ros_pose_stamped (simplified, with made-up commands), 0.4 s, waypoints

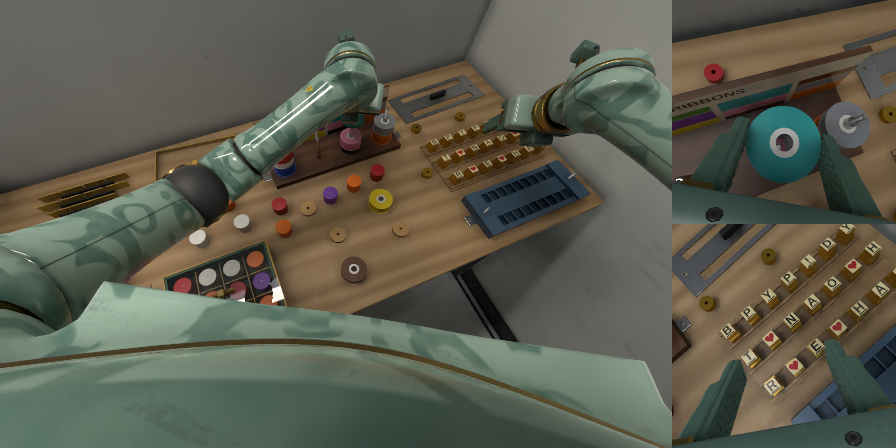R 563 -273 176, 57 1 -82, 1 -100 0, 65. L 617 38 141, 62 0 -79, 0 -100 1, 55. Base. Camera 122 8 568, 43 6 -90, 14 -99 0
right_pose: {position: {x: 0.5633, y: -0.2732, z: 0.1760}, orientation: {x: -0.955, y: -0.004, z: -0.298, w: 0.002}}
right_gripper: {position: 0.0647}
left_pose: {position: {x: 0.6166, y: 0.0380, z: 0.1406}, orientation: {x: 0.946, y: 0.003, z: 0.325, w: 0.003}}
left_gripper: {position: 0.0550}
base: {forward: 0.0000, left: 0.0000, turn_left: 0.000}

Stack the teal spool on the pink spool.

right_pose: {position: {x: 0.5630, y: -0.2729, z: 0.1763}, orientation: {x: -0.955, y: -0.004, z: -0.298, w: 0.003}}
left_pose: {position: {x: 0.6162, y: 0.0392, z: 0.0953}, orientation: {x: 0.945, y: 0.003, z: 0.326, w: 0.003}}
left_gripper: {position: 0.0453}
base: {forward: 0.0000, left: -0.0002, turn_left: 0.000}
